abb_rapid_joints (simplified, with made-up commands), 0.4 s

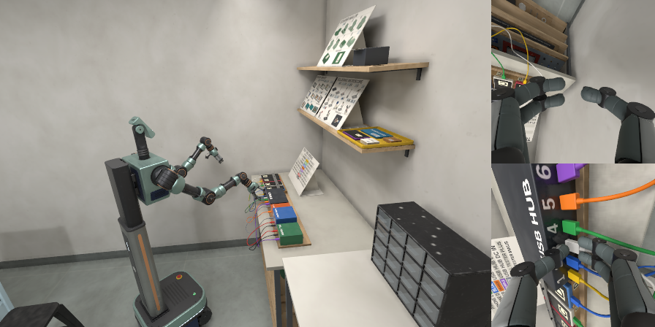R joints 43 -5 56 -32 -67 -135, 751 -294 879, 52 -42 -74, -58 47 -67, 11, tips 0 -14 146, 12 14 147, -12 14 147. L joints 54 -7 76 -6 -101 -98, 722 183 1064, 49 -1 -87, 16 98 8, 19, tips 0 18 130, 12 -17 131, -12 -18 131. Torso joints 700. Base. Camera -437 -1519 1800, 60 71 -35, 74 -67 -8
T_ROB_R: MoveAbsJ [43.0,-4.6,55.6,-32.1,-67.3,-134.7], v10, fine, tool0;
T_ROB_R: g_MoveTo 11.2;
T_ROB_R: Set_thumb [0.0,-13.9,145.8];
T_ROB_R: Set_index [11.5,14.5,146.7];
T_ROB_R: Set_middle [-11.5,14.5,146.7];
T_ROB_L: MoveAbsJ [54.2,-7.2,76.3,-6.0,-101.2,-98.4], v10, fine, tool0;
T_ROB_L: g_MoveTo 18.8;
T_ROB_L: Set_thumb [0.0,18.3,129.7];
T_ROB_L: Set_index [11.5,-17.4,130.6];
T_ROB_L: Set_middle [-11.5,-17.7,130.7];
Set_torso [700.5];
Set_base [0.0,0.0,0.0];

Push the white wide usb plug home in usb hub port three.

T_ROB_R: MoveAbsJ [44.4,-4.0,53.5,-31.7,-66.5,-134.5], v30, fine, tool0;
T_ROB_R: g_MoveTo 0.0;
T_ROB_R: Set_thumb [0.0,-13.2,145.2];
T_ROB_R: Set_index [11.5,12.5,146.5];
T_ROB_R: Set_middle [-11.5,11.5,146.7];
T_ROB_L: MoveAbsJ [54.3,-7.2,75.9,-6.0,-101.0,-98.3], v10, fine, tool0;
T_ROB_L: g_MoveTo 18.9;
T_ROB_L: Set_thumb [0.0,19.1,130.4];
T_ROB_L: Set_index [11.5,-17.3,130.7];
T_ROB_L: Set_middle [-11.5,-17.7,130.8];
Set_base [0.1,0.0,0.0];
